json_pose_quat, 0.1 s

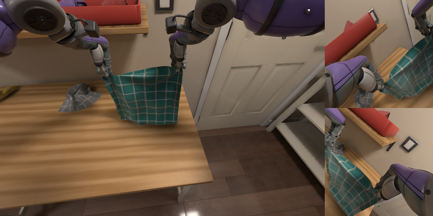R 541 -93 1081, 1 0 -100, 98 21 1, 0, tips 15 39 125, 22 47 125, 8 48 126, -12 44 120. L 541 130 1080, 1 0 -100, -98 20 -1, 0, tips 15 -38 125, 20 -52 126, 4 -46 123, -12 -47 122. Base. Head -6 49. Camera 161 -8 1320, 66 -7 -75, -10 -99 0
{"right": {"position": [0.541, -0.093, 1.081], "rotation": [0.003, 0.630, 0.776, 0.004], "gripper": 0.000, "thumb": [0.015, 0.039, 0.125], "index": [0.022, 0.047, 0.125], "middle": [0.008, 0.048, 0.126], "ring": [-0.012, 0.044, 0.120]}, "left": {"position": [0.541, 0.130, 1.080], "rotation": [0.006, -0.631, 0.776, -0.004], "gripper": 0.000, "thumb": [0.015, -0.038, 0.125], "index": [0.020, -0.052, 0.126], "middle": [0.004, -0.046, 0.123], "ring": [-0.012, -0.047, 0.122]}, "base": [0.000, 0.000, 0.000], "head": [-0.101, 0.850]}

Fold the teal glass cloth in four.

{"right": {"position": [0.528, -0.092, 1.067], "rotation": [-0.001, 0.630, 0.777, 0.001], "thumb": [0.019, 0.071, 0.111], "index": [0.019, 0.030, 0.117], "middle": [0.005, 0.038, 0.121], "ring": [-0.011, 0.044, 0.119]}, "left": {"position": [0.527, 0.130, 1.067], "rotation": [0.003, -0.630, 0.776, -0.001], "thumb": [0.018, -0.070, 0.110], "index": [0.019, -0.031, 0.117], "middle": [0.005, -0.042, 0.121]}, "head": [-0.100, 0.848]}
